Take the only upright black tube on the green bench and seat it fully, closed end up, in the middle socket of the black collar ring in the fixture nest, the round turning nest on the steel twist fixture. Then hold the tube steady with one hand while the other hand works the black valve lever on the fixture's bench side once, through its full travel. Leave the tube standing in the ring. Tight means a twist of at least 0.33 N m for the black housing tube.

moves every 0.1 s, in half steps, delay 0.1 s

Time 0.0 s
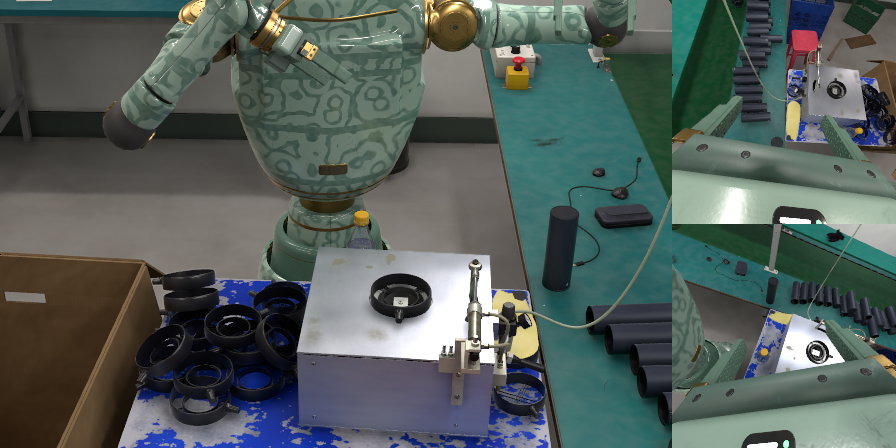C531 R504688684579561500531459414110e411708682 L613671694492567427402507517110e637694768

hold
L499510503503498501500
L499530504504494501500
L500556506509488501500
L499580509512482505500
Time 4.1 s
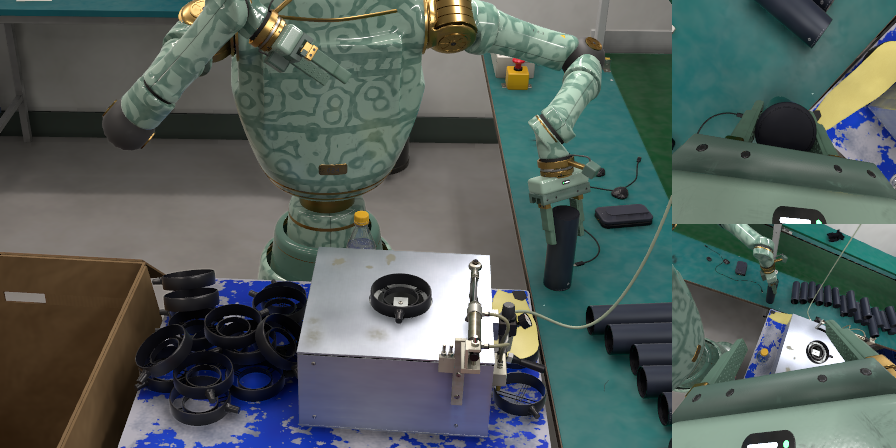C531 R504688684579561500531459414110e411708682 L612778698516594469411500455056e631718781

L500500500500500500490
L500500500500500500490
hold
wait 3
L498480501
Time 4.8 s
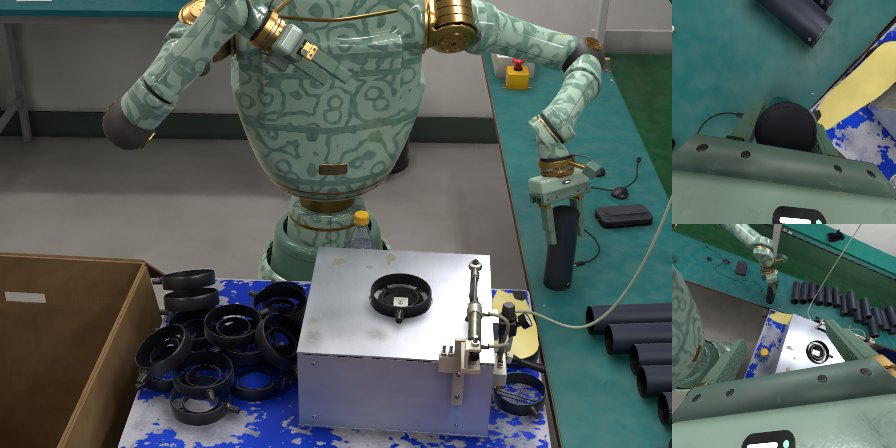C531 R504688684579561500531459414110e411708682 L612778698515594469411500455056e631718781

L498456494
L495434478500502500500
L492422461500504500500
L493436456500504500500
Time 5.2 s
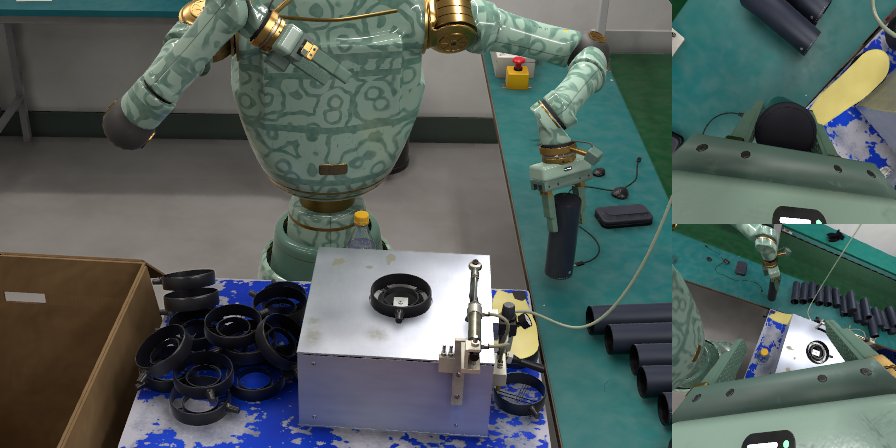C531 R504688684579561500531459414110e411708682 L611765694515594469410500456056e634711776

L494456460500504500500
L500466466e504490467
L499468469498502501500e494536473
L492468463498504501500e492538461
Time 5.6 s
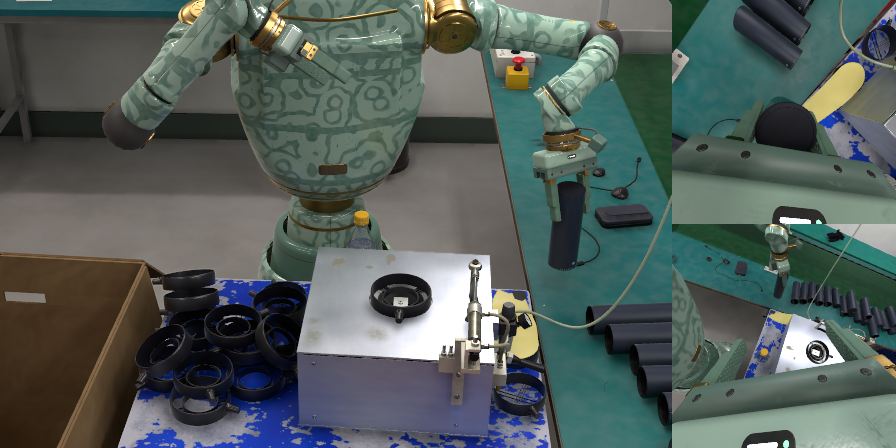C531 R504688684579561500531459414110e411708682 L610758687514594469409500458056e636705769

L491458451500504500500e493528444
L490448440500504500500
L485442431498506501500
L480436424499508503500e486498414
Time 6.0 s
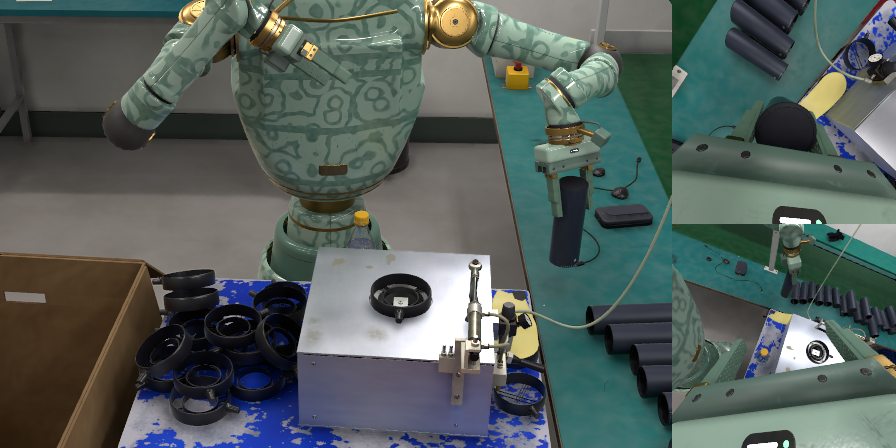C531 R504688684579561500531459414110e411708682 L608749675514594469408501461056e634712757

L471432421499510503500e484474411
L459432423496510501500e481464412
L444438428496512501500e475460414
L431446434498512501500e472456419
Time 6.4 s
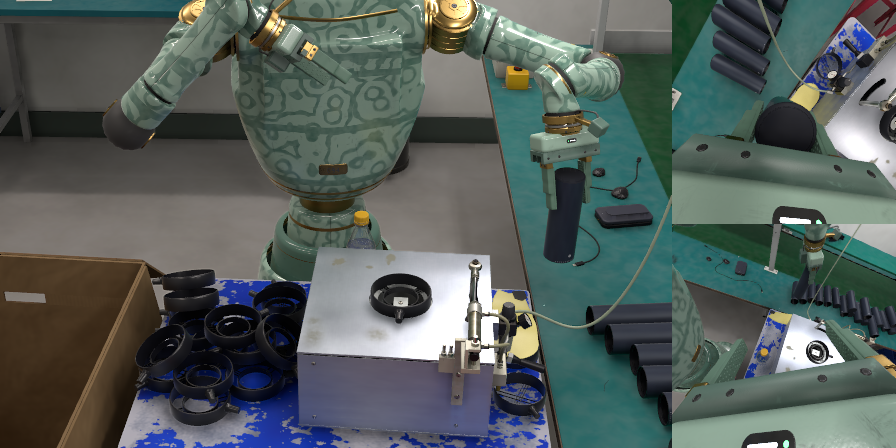C531 R504688684579561500531459414110e411708682 L600735658511594468405500468056e630709738

L417456444498514501500e468454424
L406466454498514501500e464456432
L399474465498514501500e462462439
L394484475498514501500e456474440
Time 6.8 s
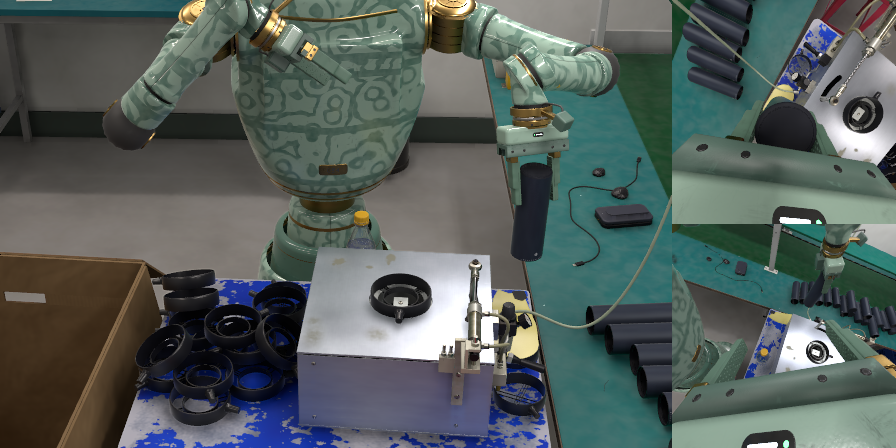C531 R504688684579561500531459414110e411708682 L582727647508594467402501478056e622699721

L392490482499514503500e453478444
L392492484499512503500
L393494486499512503500
L391494486500514500500e438480448
